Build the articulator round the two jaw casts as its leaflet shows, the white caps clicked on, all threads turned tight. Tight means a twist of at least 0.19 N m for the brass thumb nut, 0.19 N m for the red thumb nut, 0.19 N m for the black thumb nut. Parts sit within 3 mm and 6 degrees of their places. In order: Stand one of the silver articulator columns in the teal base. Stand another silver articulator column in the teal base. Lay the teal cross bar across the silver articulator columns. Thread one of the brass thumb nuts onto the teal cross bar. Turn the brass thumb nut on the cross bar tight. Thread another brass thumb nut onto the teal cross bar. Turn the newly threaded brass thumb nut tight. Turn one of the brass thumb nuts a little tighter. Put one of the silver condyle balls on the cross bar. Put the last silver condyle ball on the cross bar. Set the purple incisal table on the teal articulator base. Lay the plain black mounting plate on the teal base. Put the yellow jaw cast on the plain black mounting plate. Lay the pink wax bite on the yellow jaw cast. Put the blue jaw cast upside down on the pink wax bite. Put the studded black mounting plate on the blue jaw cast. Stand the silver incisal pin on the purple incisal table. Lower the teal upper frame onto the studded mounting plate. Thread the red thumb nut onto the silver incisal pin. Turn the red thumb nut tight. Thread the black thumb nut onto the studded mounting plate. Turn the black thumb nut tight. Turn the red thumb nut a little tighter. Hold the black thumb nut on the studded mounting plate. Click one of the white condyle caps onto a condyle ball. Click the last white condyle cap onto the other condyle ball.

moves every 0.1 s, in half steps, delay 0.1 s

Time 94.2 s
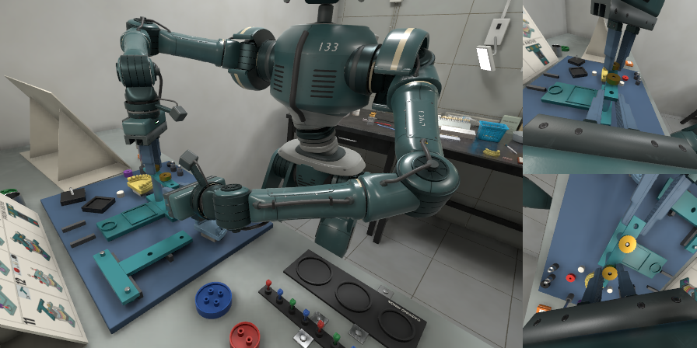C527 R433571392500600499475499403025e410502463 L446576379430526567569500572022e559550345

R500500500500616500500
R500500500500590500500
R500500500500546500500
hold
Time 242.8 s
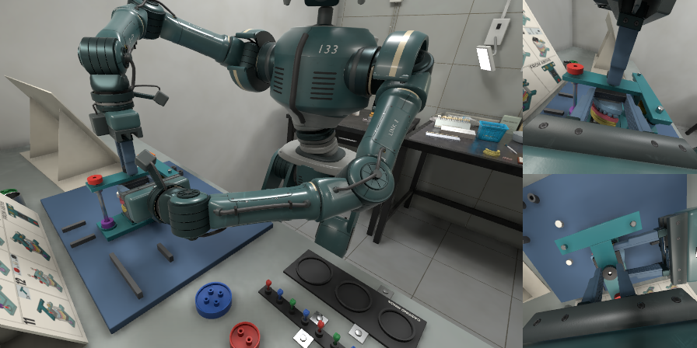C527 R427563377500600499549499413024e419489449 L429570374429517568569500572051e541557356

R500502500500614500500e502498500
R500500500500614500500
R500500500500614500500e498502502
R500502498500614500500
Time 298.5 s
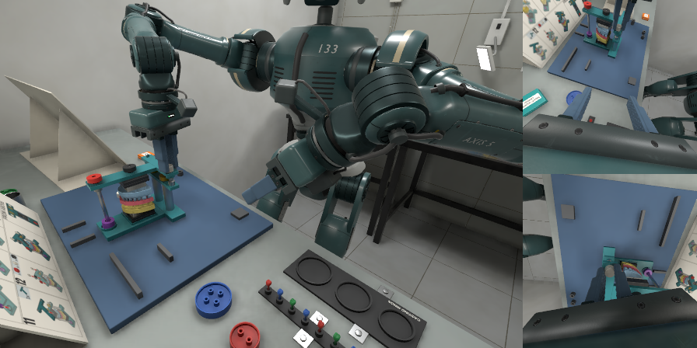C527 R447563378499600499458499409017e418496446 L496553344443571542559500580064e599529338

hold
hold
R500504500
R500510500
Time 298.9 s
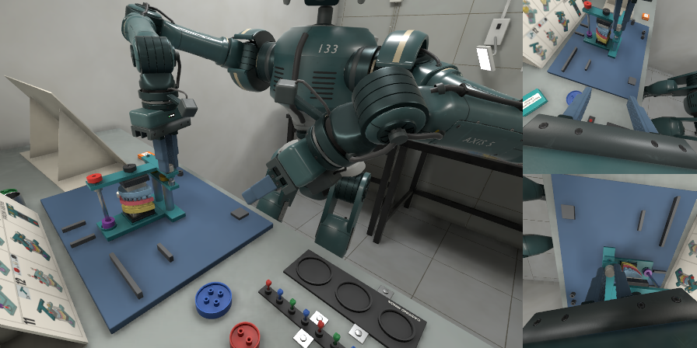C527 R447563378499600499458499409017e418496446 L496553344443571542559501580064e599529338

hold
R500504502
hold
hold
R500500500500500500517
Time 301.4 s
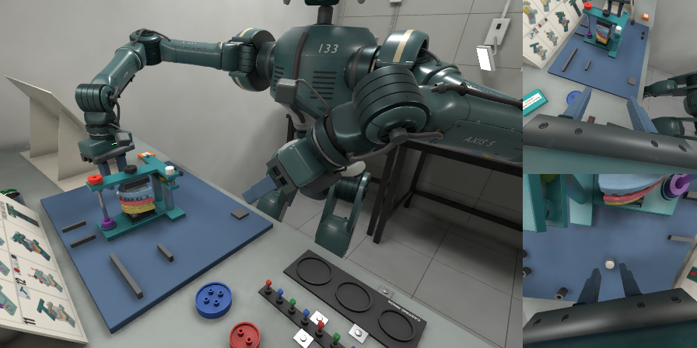C527 R404588400500600499460499408034e408510472 L496553344443571542559501581064e599529338

hold
hold
R500512500
R502526498
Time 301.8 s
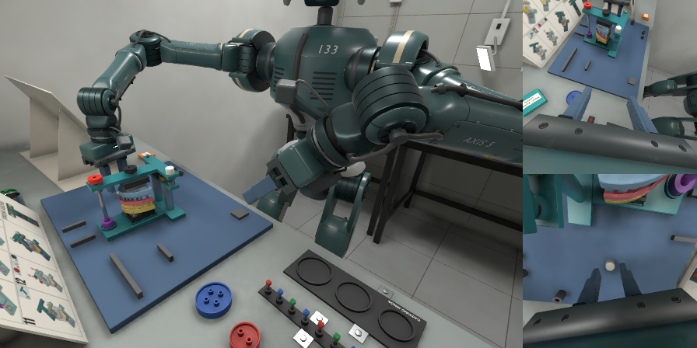C527 R404589400500600499460499408034e407510472 L496553344443571542559501580064e599529338

R502530500
R500522500
R500510500
hold
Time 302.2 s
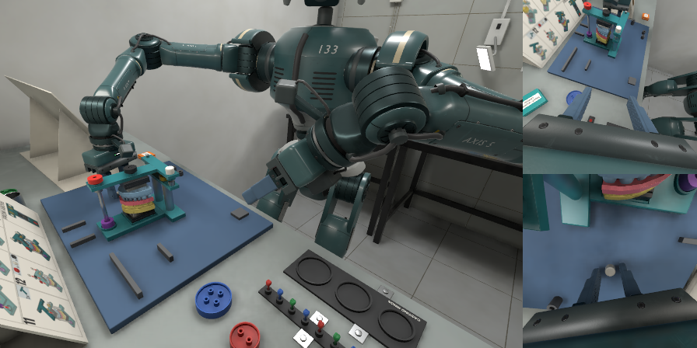C527 R404594400500600499460499408034e407512471 L496553344443571542559501580064e599529338

hold
hold
hold
R500500500500500500466
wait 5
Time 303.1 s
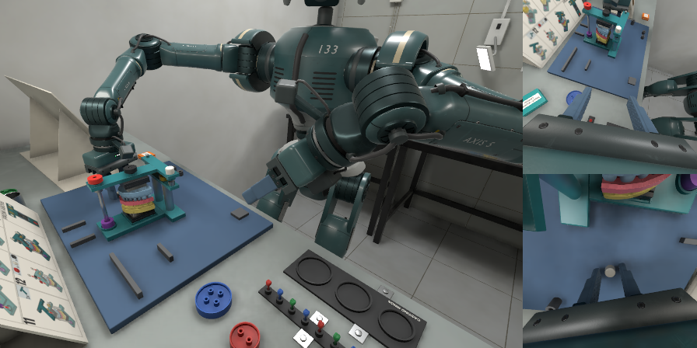C527 R404594400500600499460499408024e407512471 L496553344443571542559501580064e599529338

hold
hold
R500490500
R500474500
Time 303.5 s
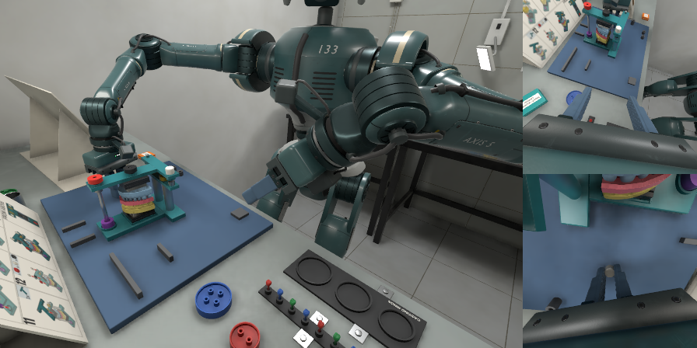C527 R404594400500600499460499408017e407512471 L496553344443571542559501580064e599529338

R504442498500498500500
R510408497500496500500
R526386495500490500500
R549380493502480500500e507450507
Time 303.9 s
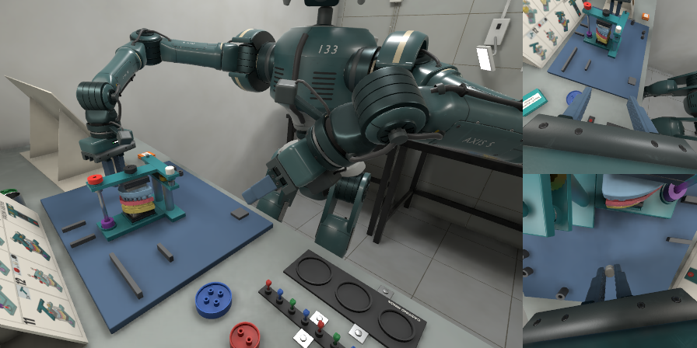C527 R405579400500600499462499408017e408506474 L496553344443571542559500580064e599529338

R573394490502470500500e510450495
R593418488502462500500
R587454490500466498500
R562490493500476498500
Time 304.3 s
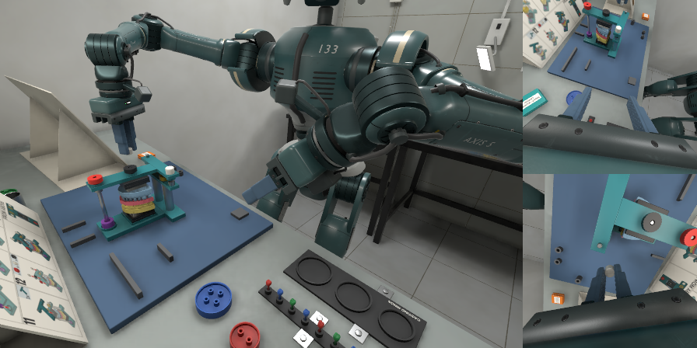C527 R422559398499600499484499401017e410498472 L496553344443571542559500580064e599529338

R532508496500486498500
R512508499
hold
hold
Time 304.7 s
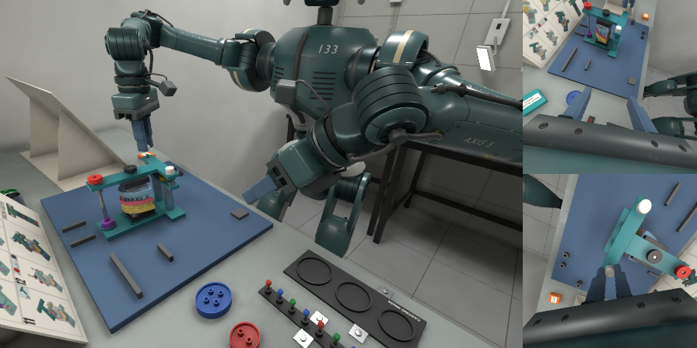C527 R428560397500600499493499400017e410498471 L496553344443571542559501580064e599529338

hold
R498508500
R500512500500500502500
R500516500
R500514500
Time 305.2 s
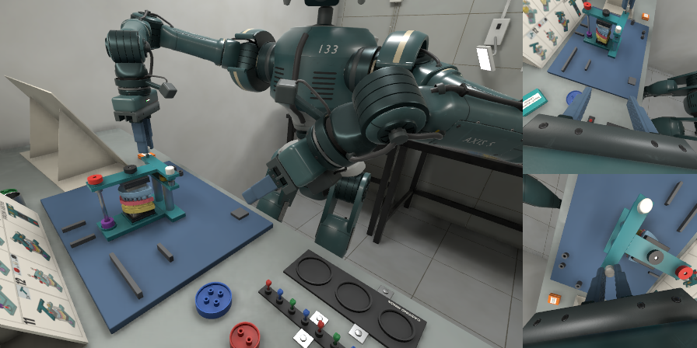C527 R428561397500600499492499400017e410499470 L496553344443571542559501580064e599529338

R500512500
R500510500
hold
hold
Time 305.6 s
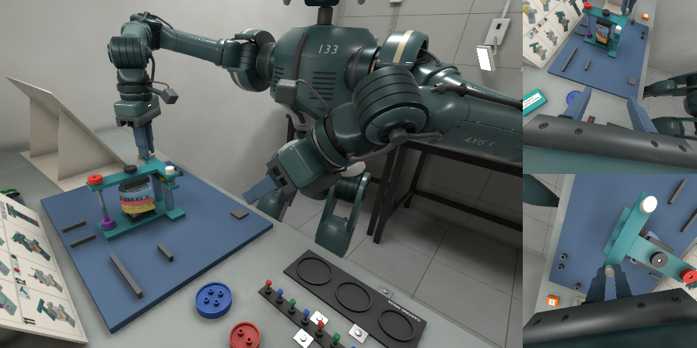C527 R428564397500600499492499400017e409499470 L496553344443571542559501580064e599529338

R500502500500500500510
R500502500500500500506
hold
hold
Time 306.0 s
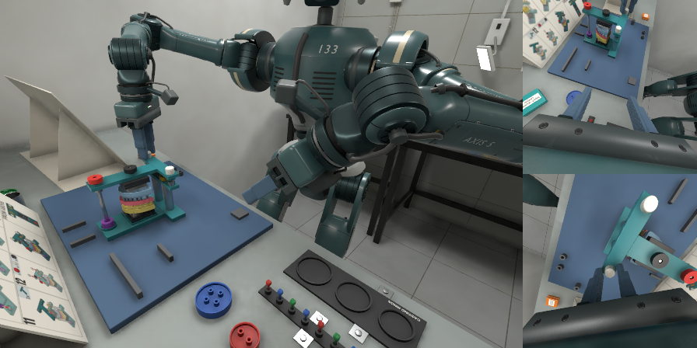C527 R428564397500600499492499400023e409499470 L496553344443571542559501581064e599529338

R500498500
R500492500
R500484500
R500484498
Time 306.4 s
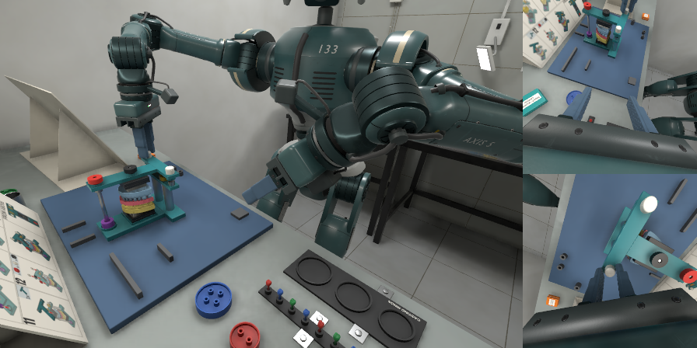C527 R428562397500600499492499400023e410499470 L496553344443571542559501580064e599529338

R500486502
R502492516
R501498528
R501508524
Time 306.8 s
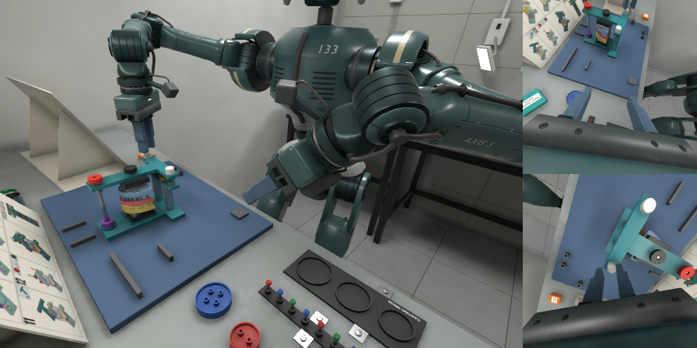C527 R428560400500600499492499400023e409499473 L496553344443571542559501580064e599529338

R501514510
R500520500
R500524500
R500530500
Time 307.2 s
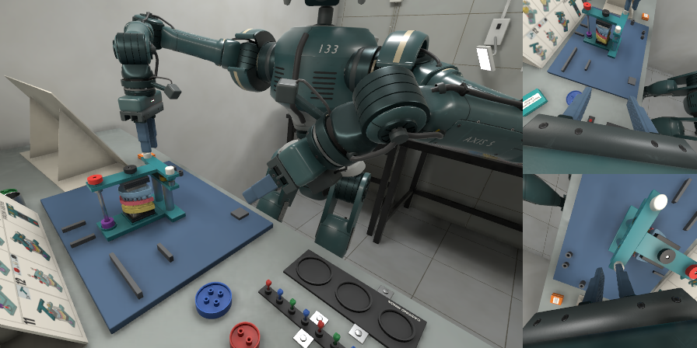C527 R428562401499600498492498400022e409499475 L496553344443571542559501580064e599529338

R500536500
R500536500
R500532500
R500520500e501498492
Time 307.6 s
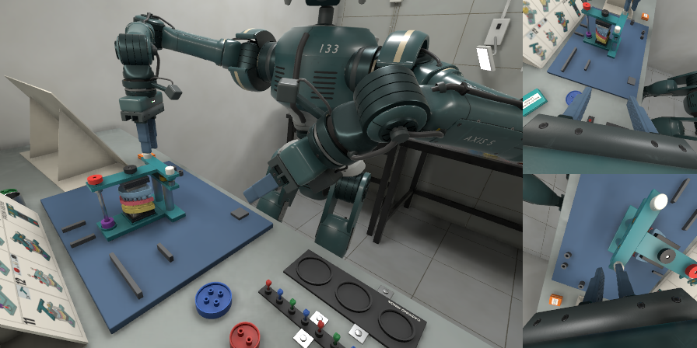C527 R428562401499600497492497400021e409500475 L496553344443571542559501580064e599529339

R500504500
R500496500
R500490496
R498490482
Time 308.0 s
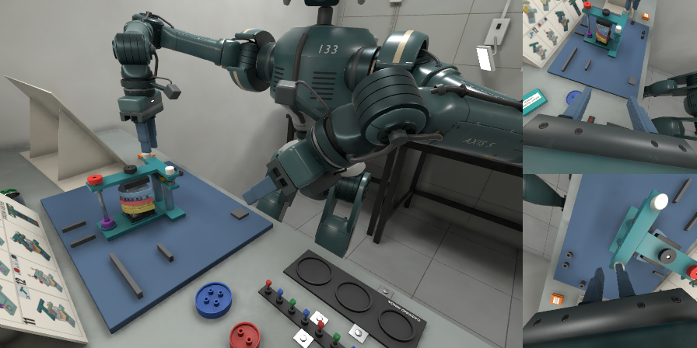C527 R428561401500600499492499400023e409498474 L496553344443571542559500581064e599529338

R499496472
R500506478
R499512492
R500516500
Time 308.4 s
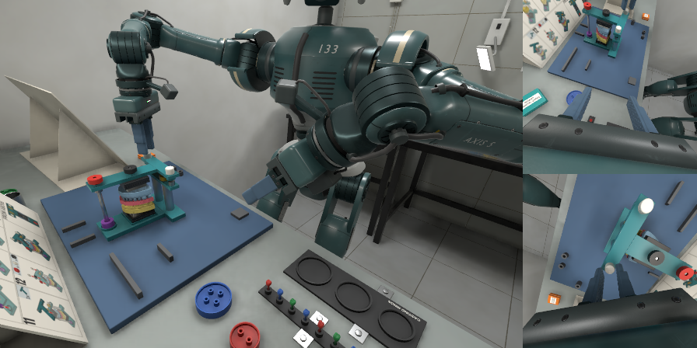C527 R428562397500600499492499400023e410498470 L496553344443571542559501581064e599529338

R500516500
R500510500
R500504500
hold
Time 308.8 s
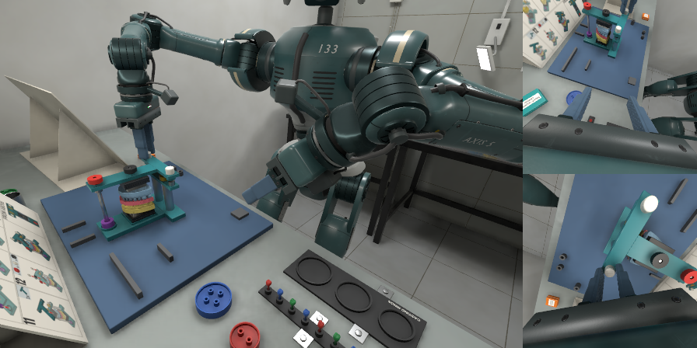C527 R428564397500600499492499400023e409499470 L496553344443571542559501580064e599529338

hold
R500500500500500500477
hold
hold
hold
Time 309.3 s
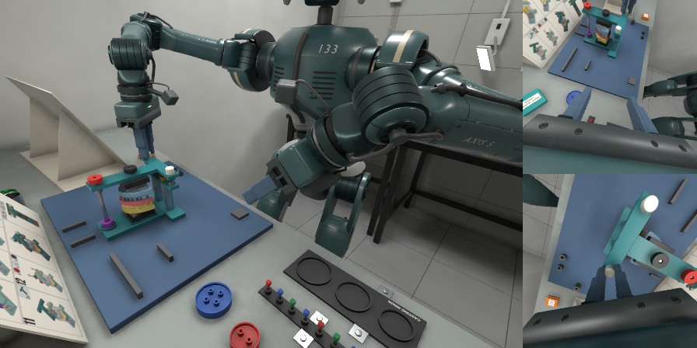C527 R428564397500600499492499400017e409499470 L496553344443571542559501580064e599529338

R500498500
R500494500
hold
R500494500
R500496500
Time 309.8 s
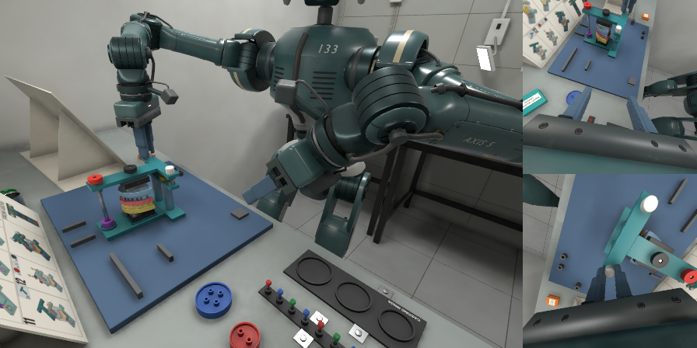C527 R428563397500600500492500400017e410499470 L496553344443571542559500580064e599529338

hold
hold
R500502500
R500506500
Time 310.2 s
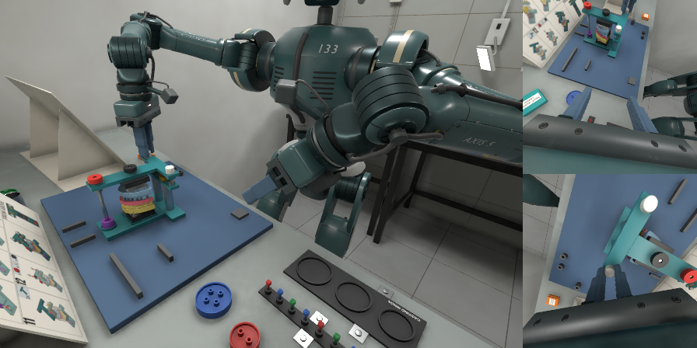C527 R428563397500600500492500400017e409499470 L496553344443571542559501580064e599529338

hold
R500502500
hold
hold
R500500500500500500534
